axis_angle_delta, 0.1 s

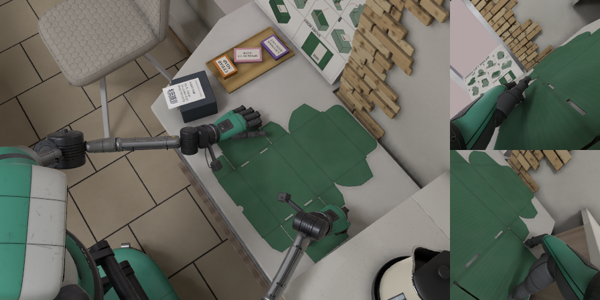R 670 -202 740, -10 -12 -99, 99 12 -11, 96, tips 15 -12 123, 23 106 124, 6 108 125, -10 41 66, -21 39 60. L 682 171 704, 47 -2 -88, -88 6 -47, 0, tips 65 -96 80, 23 -80 105, 5 -85 111, -13 -79 106, -32 -68 91. Base. Camera 292 -386 2041, 20 37 -90, 82 -56 -5

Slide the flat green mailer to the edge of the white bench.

right position: -2.8 0.0 -0.3; rotation: -0.06 0.82 -0.57 0.9; thumb: 0.0 0.0 0.0; index: 0.1 0.0 0.0; middle: -0.1 -0.2 0.1; ring: 0.0 0.0 0.0; little: 0.1 -0.1 0.1
left position: -2.5 -0.1 -0.1; rotation: 0.00 0.03 -1.00 0.5; thumb: 0.0 0.0 -0.1; index: 0.0 0.0 0.0; middle: 0.0 0.2 0.0; ring: 0.0 0.0 0.0; little: 0.0 0.0 0.0
base: 0.0 0.0 0.0
